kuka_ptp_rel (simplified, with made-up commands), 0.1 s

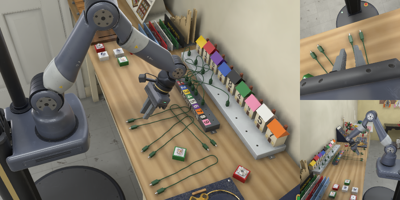R joints 9 41 90 -6 79 -8, 389 -75 921, -51 -2 -86, -3 100 0, 22. Torso joints 511. Base. Camera 117 -913 1848, 24 68 -70, 94 -33 0

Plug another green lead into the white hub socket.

PTP_REL {A1 -0.16, A2 2.06, A3 -0.27, A4 -0.50, A5 1.42, A6 0.50}
